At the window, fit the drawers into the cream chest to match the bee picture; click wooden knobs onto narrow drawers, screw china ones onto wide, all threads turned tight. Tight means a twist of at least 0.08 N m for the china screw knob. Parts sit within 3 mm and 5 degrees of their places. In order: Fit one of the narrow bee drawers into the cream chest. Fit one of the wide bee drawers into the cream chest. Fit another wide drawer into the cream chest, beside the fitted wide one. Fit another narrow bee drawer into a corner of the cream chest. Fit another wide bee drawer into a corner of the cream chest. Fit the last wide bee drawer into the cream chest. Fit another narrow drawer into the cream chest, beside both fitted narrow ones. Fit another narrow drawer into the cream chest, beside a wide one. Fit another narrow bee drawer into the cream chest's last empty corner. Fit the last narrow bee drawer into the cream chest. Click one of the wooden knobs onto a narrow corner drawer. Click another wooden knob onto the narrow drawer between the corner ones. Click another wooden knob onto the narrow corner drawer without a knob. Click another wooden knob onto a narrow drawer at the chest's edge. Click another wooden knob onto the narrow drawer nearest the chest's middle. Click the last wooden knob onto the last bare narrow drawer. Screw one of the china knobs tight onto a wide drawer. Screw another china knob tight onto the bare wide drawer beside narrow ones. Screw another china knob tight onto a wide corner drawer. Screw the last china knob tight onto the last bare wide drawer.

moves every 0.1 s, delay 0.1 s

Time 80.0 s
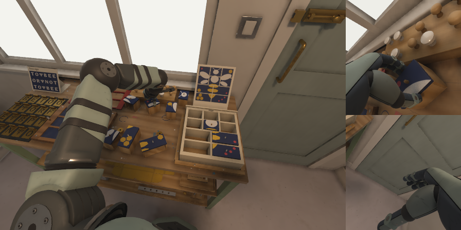C549 R617591277500600500544500590081t513490603i518589604m503590605r489590602e552510249 L469638398500600500550500413048t513490604i520430605m505430605r492466553e450553330 E526549

L499450499t501480497i499510499m500510498r500500498
L505448496500502500500t500486498i500507499m500508499r500500498e498476490
L515454492500505501500t500490499i500506500m500506499r500500498e502479490
L528468488500510501500t500492500i500504500m500505500r500500498
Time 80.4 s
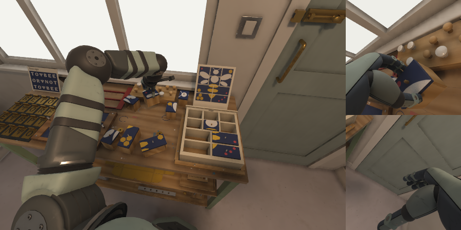C549 R617591277500600500544500590081t513490603i518589604m503590605r489590602e552510249 L469620398500600500549500413049t513491605i520430605m505430605r492466551e448543326 E526549

L540484484500513502500t500492500r500499498
L546496480500516502500t500489499i500505500m500506499
L547499479500517502500t501483498i499508500m500508499
L546499480500518502500t501476496i499511499m500511498r500499499
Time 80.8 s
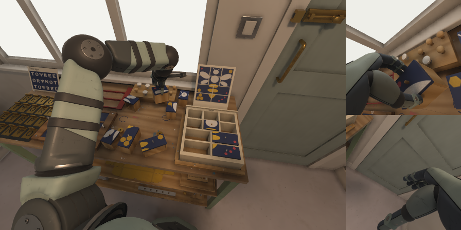C549 R617591277500600500544500590081t513490603i518589604m503590605r489590602e552510249 L484612392497600501533502406050t512492605i520430605m505430606r492465549e452537323 E526549

L546499480501519501500t501477496
L546499480501519501500t501478497r500499499
L547499480501518501500t501481497i499509499m500510498
L547499480501516502500t501483498m500509498e523502497
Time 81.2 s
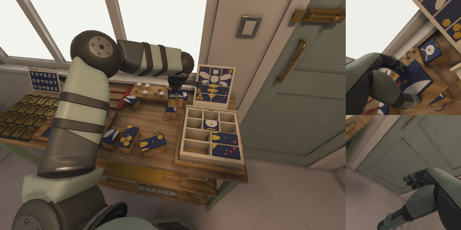C549 R617591277500600500544500590081t513490603i518589604m503590605r489590602e552510249 L503612384495600503507503400049t512491605i520430605m506430606r492464548e459535321 E526549

L547500479501514501500t501484498i500507499m500508498
L540504482501511500500t501486499
L528511487500507500500i500506500m499507499
L514512493500503500500t501487499
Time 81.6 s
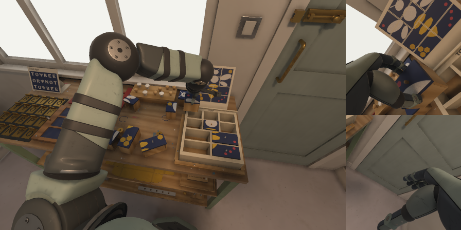C549 R617591277500600500544500590081t513490603i518589604m503590605r489590602e552510249 L521612376494600505486505401049t512492605i520430605m506430605r492464547e468535319 E526549

L505507497t501484498i499507500
Lt501482498i499509500m500509499
Lt501480497i499509499m500510498
Lt501481497
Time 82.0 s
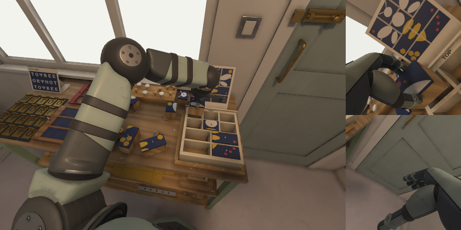C549 R617591277500600500544500590081t513490603i518589604m503590605r489590602e552510249 L526616375494600506483505401049t512491605i520430605m505430605r492464547e471537319 E526549

Lm500509498
Lt501483498i500508500
L498499500t501484498m500508499
Lt501485499i500507500
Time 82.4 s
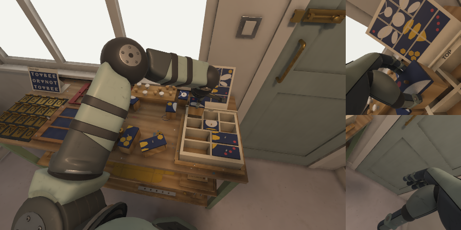C549 R617591277500600500544500590081t513490603i518589604m503590605r489590602e552510249 L525616375494600506483505401049t513491604i520430605m505430605r492464547e471537319 E526549

L498498499t501486499m500507499
hold
Lt501484498m499508498
L499500499t501480497i499509499m499510498
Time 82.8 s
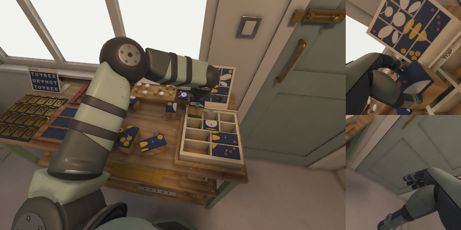C549 R617591277500600500544500590081t513490603i518589604m503590605r489590602e552510249 L525616375494600506483505401049t513492605i520430606m506430605r492464547e471537319 E526549

L500502499501500501500
L501504499
L502504499501500502500t501483498m500509499
L501504499501500502500t501484498i499508499m500508499
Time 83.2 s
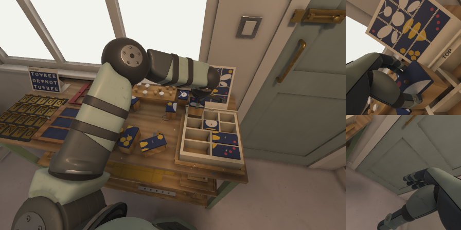C549 R617591277500600500544500590081t513490603i518589604m503590605r489590602e552510249 L525617375493600506483505402049t513491605i520430605m505430605r492464547e472538319 E526549

L501505498501500502500
L500505498501500501500t501485499i499507500
L500505498
L500503498i500507500
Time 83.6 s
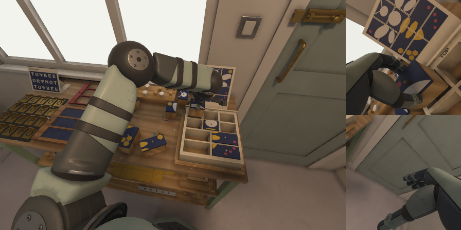C549 R617591277500600500544500590081t513490603i518589604m503590605r489590602e552510249 L526619374491599508483506402049t513491605i520430605m505430606r492464547e475539319 E526549

L501502498t501484498i500508499
L501501498t501479497i500510499m500510498
L501500498i499510499m500511498
L500500498500500499500
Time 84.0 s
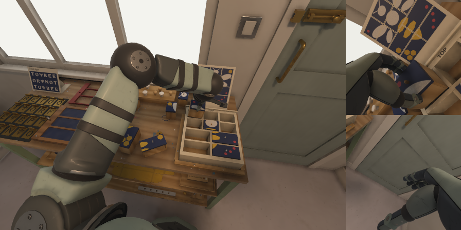C549 R617591277500600500544500590081t513490603i518589604m503590605r489590602e552510249 L527620374491599508483506402049t513491605i520430605m505430605r492464547e476540319 E526549

L499501500499500498500t501480497m500510498
L497503501497500497500
L496503502496500496500t502481497i499509499m500509498
L495504502496500496500
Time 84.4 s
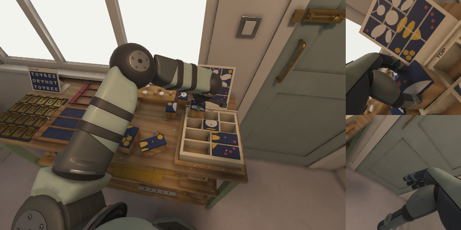C549 R617591277500600500544500590081t513490603i518589604m503590605r489590602e552510249 L527621374493600506483505401049t512491605i520430605m506430605r492464547e474540320 E526549

L495504501497500496500t501483498i500508500
L496505500498500497500t501484498i500507500m499508499
L497504500499500498500t501485498m499507499
L498505500499500499500
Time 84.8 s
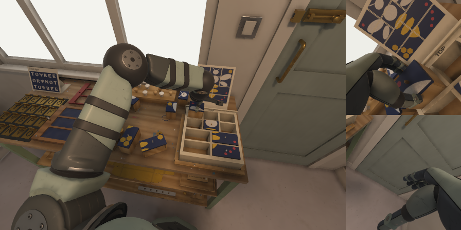C549 R617591277500600500544500590081t513490603i518589604m503590605r489590602e552510249 L526623375498600501484501401049t513491605i520430605m505430605r492464547e470541322 E526549

L499505500m500508499
L499505500t501484498
L499504499
L498504499
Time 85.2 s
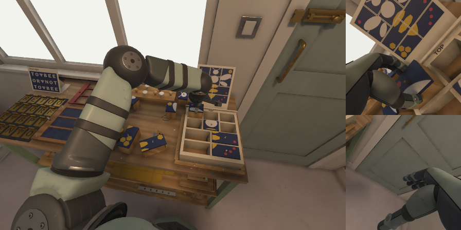C549 R617591277500600500544500590081t513490603i518589604m503590605r489590602e552510249 L525626375499600500484500401049t513491604i520430606m505430606r492464547e470543323 E526549

L499505499
L499505499
L499505499
L499504499
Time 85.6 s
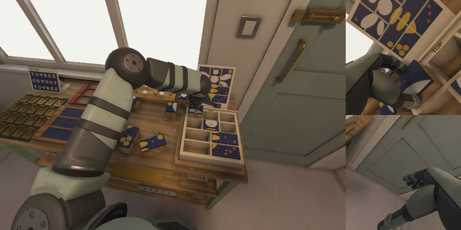C549 R617591277500600500544500590081t513490603i518589604m503590605r489590602e552510249 L525628375499600500484500401049t513491604i520430606m505430606r492464547e470544323 E526549

L499504499
L499504499
L499505499
L499505499
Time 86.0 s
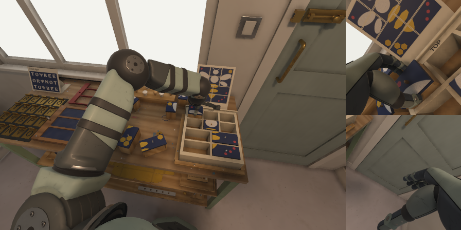C549 R617591277500600500544500590081t513490603i518589604m503590605r489590602e552510249 L525630375499600500484500401049t513491604i520430606m505430606r492464547e471545324 E526549

L499505499
L500504499
L500504499
L499504499
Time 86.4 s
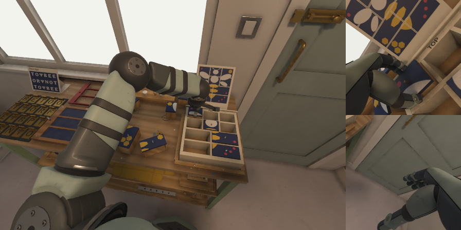C549 R617591277500600500544500590081t513490603i518589604m503590605r489590602e552510249 L525632375499600500484500401049t513491604i520430606m505430606r492464547e471546324 E526549

L499505499
L499504499
L499502499
hold
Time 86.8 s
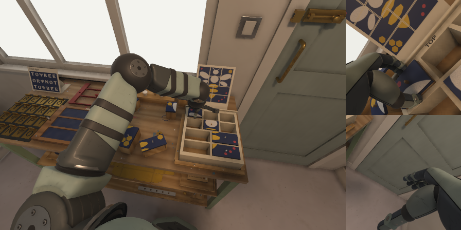C549 R617591277500600500544500590081t513490603i518589604m503590605r489590602e552510249 L525635375499600500484500401049t513491604i520430606m505430606r492464547e472548324 E526549

hold
Lt500487499i499507500m500507499
Lt500495500i500503500m500503500
Lt500501500i500499500m500499500
hold
Li500499500m500499500
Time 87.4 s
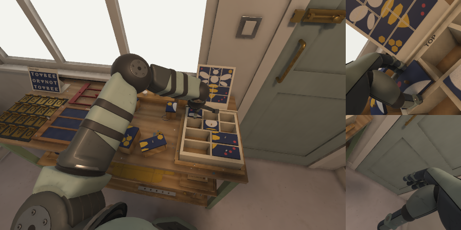C549 R617591277500600500544500590081t513490603i518589604m503590605r489590602e552510249 L525635375499600500484500401051t513493604i520429606m505429606r492464547e472548325 E526549

Lt500501500i500499500m500499500
Lt500502500i500498500m500498500
Lt500506500i500495500m500495500r500501502
Lt500505500r500501504
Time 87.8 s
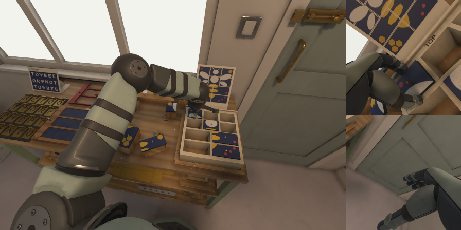C549 R617591277500600500544500590081t513490603i518589604m503590605r489590602e552510249 L525635375499600500484500401054t513494604i520427606m505427606r492464547e472548325 E526549

Lt500503500r500502505
Lr500501505
Lm500497499r500501504
L499498500
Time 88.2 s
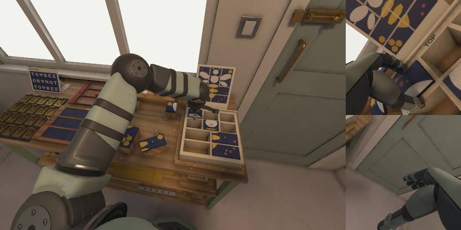C549 R617591277500600500544500590081t513490603i518589604m503590605r489590602e552510249 L525635375499600500484500401061t513498604i520424606m505425606r492466552e472548325 E526549

L498486499500499500500m500496499r500500502
L495472498500497499500
L481474492500491499500m500499500
L464487484500485500500m500501501
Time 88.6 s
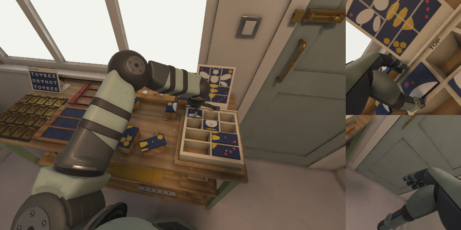C549 R617591277500600500544500590081t513490603i518589604m503590605r489590602e552510249 L524629375499600500485500401063t513498604i520423606m505422605r492466555e470544323 E526549

L455497480500480500500e480493501
L454500481500478500500
L455500482500476500500m500501500
L457500482500475500500
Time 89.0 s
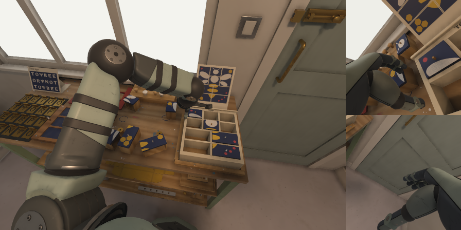C549 R617591277500600500544500590081t513490603i518589604m503590605r489590602e552510249 L508626368500600500511500401063t513498604i520423606m505423605r492466556e462539323 E526549

L458500481500474500500e498489494
L458500481500474500500e504484490
L458500481500473501500e505484489
L458500482499473500500e504486490
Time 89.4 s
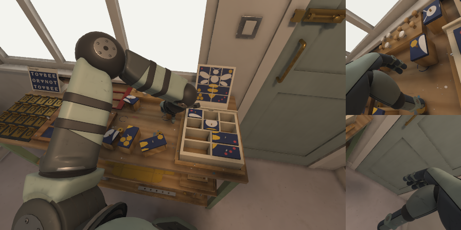C549 R617591277500600500544500590081t513490603i518589604m503590605r489590602e552510249 L489627360501600500550500413063t513498604i520423606m505423605r492466556e460533320 E526549

L457500482500473500500e501487491
L457500482500474500500e499488491
L457501481500475500500e493492495
L456500481500476500500
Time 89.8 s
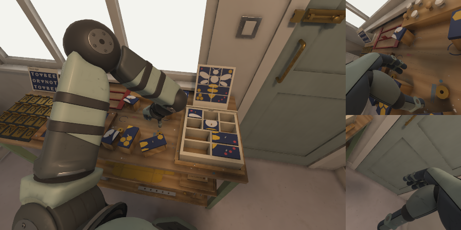C549 R617591277500600500544500590081t513490603i518589604m503590605r489590602e552510249 L471627353501600500579500438063t513498604i520423606m505423605r492466556e458528316 E526549

L455500481500477500500
L455501481499480500500
L461501483500485501500e484495496
L470500486500489501500e491494494
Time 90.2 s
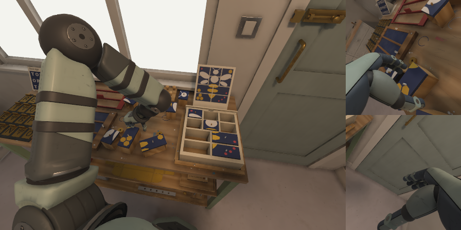C549 R617591277500600500544500590081t513490603i518589604m503590605r489590602e553510249 L455628347501600500593499463063t513498604i520423606m505423605r492466556e450527317 E526549

L483499491500494500500e495496496
L493499496e496500500
hold
hold
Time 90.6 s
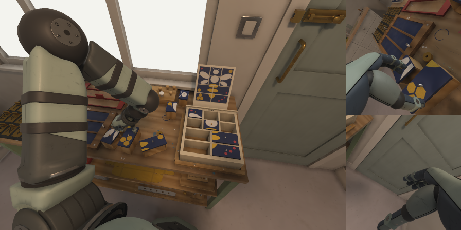C549 R617591278500600500544500590081t513490603i518589604m503590605r489590602e553510249 L447628343501600500596499472063t513498604i520423606m505423605r492466556e447525315 E526549

hold
hold
L500511499500499501500
L500523499
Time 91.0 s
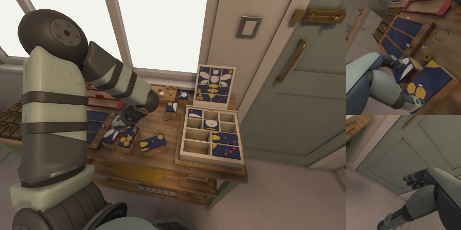C549 R617591277500600500544500590081t513490603i518589604m503590605r489590602e553510249 L447628343501600500596499472063t513498604i520423606m505423605r492466556e447525315 E526549

L500527499
L500522500
L499512499
L499504498501500500500
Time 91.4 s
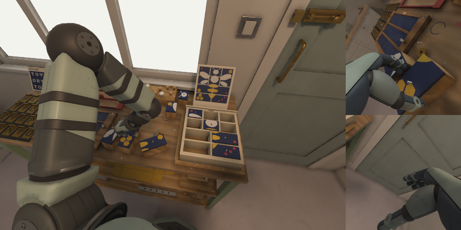C549 R617591277500600500544500590081t513490603i518589604m503590605r489590602e552510249 L447638343500600500596500473063t513498604i520423606m505423605r492466556e451533320 E526549

hold
L500499499
hold
hold
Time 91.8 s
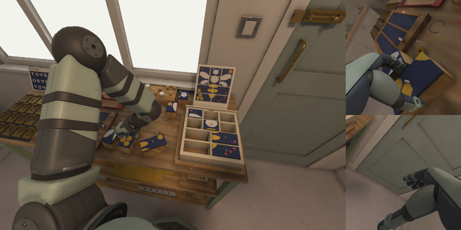C549 R617591277500600500544500590081t513490603i518589604m503590605r489590602e553510249 L447639343500600500596500473063t513498604i520423606m505423605r492466556e451533321 E526549

hold
L501499499
hold
hold
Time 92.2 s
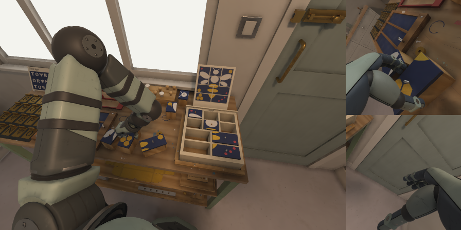C549 R617591277500600500544500590081t513490603i518589604m503590605r489590602e553510249 L447639343500600500596500473063t513498604i520423606m505423605r492466556e451533321 E526549

hold
Lt500496500i500502500m500503500
Lt500495500i500504500m500505500
Lt500495500m500505500
Lt500495500i500504500m500505500
Lt500495500i500504500m500505500
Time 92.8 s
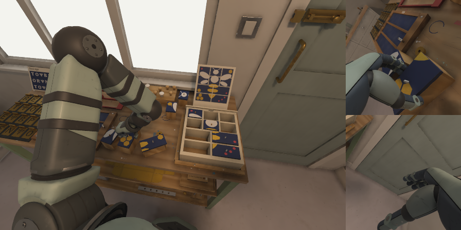C549 R617591277500600500544500590081t513490603i518589604m503590605r489590602e553510249 L447639343500600500596500473055t513494604i520426606m505427605r492466556e451533321 E526549

Lt500501500i500504500m500500499
Lt500493500i500502500m500503499
Lt501478497i499509499m500510498r500500498
Lt503464491i499515498m499517496
Lt503465491i499516498m499517496r500500497
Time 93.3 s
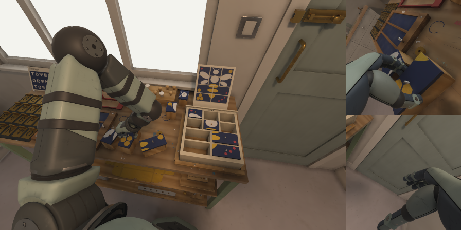C549 R617591277500600500544500590081t513490603i518589604m503590605r489590602e553510249 L447639343500600500596500473050t513491605i520429606m505429605r492466555e451533321 E526549

L500492499t502469492
L500478499t502474495i499513499m500514498r500500498
L500462499t501480497i499510499m500511499r500500498
L499448499t500486498i499507499m500509499r500500498
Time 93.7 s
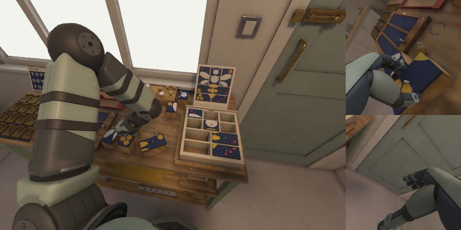C549 R617591277500600500544500590081t513490603i518589604m503590605r489590602e553510249 L447633343500600500596500473048t513490605i520429605m505429605r492466552e449527316 E526549

L506447498500504500500t500489499i500506500m500507499r500500498
L518456495499510501500t500492499i500504500m500506499r500500498e500475473
L532472495499517501500t500493499m500505499r500499498
L543487497499521501500t500489499i500505500m500506499
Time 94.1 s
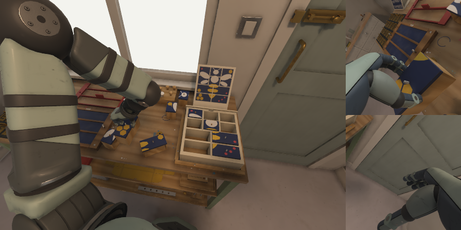C549 R617591277500600500544500590081t513490603i518589604m503590605r489590602e553510249 L450615343500600500594500467050t513491604i520429605m505429605r492466550e447517307 E526549

L548497498499523501500t500484499i500507500m500508499r500499499
L549500498500524501500t501481498i499508500m500510499r500499499
L547500496500525501500i499509499m500510498
L546499494500526501500r500499499
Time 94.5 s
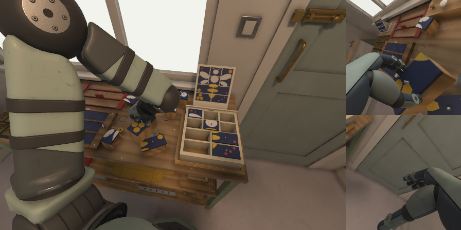C549 R617591278500600500544500590081t513490603i518589604m503590605r489590602e552510249 L468612342498600500579502439049t512491604i520429606m505429605r492465548e457515303 E526549

L545499493500527500500
L544500492500528500500
L543500490500528500500t501484498i500507500m500509499e514500495
L542500488500528501500e513501496
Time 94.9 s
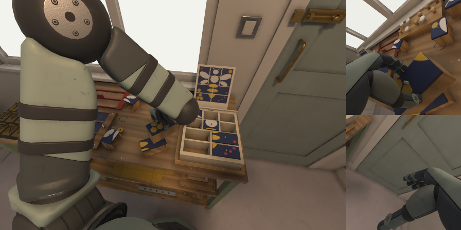C549 R617591277500600500544500590081t513490603i518589604m503590605r489590602e552510249 L487612339496600501550503413049t513491605i520430605m505430605r492464547e466514299 E526549

L542499485500528501500i500506500m500508499
L541499482500527501500t501485498
L541499480500526500500
L541500481501524500500i499507499
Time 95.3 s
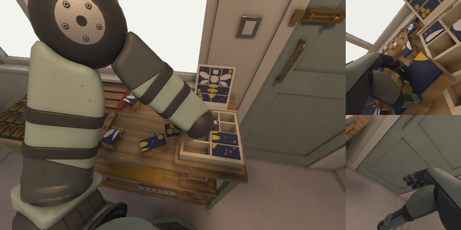C549 R617591277500600500544500590081t513490603i518589604m503590605r489590602e552510249 L505612333495600503512504401049t513491604i520429605m506430606r492464547e471514296 E526549

L537503485501519500500
L528510490500512500500
L517511495500506499500
L507506498500502499500
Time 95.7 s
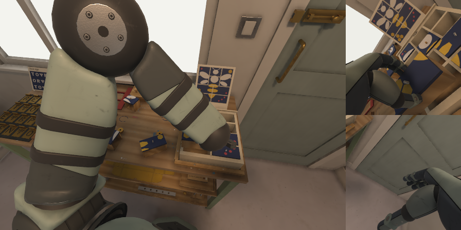C549 R617591278500600500544500590081t513490603i518589604m503590605r489590602e552510249 L520614327495600505485504401049t513491604i520430605m506430606r492464547e478515294 E526549

hold
hold
Lt501486499i499506500
hold
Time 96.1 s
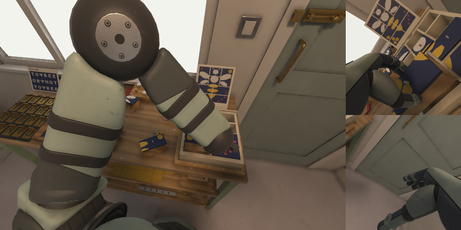C549 R617591277500600500544500590081t513490603i518589604m503590605r489590602e552510249 L522616327496600505483504402049t513491604i520430605m506430606r492464547e480516294 E526549

hold
L498500500
Lt500484498i500507500
hold
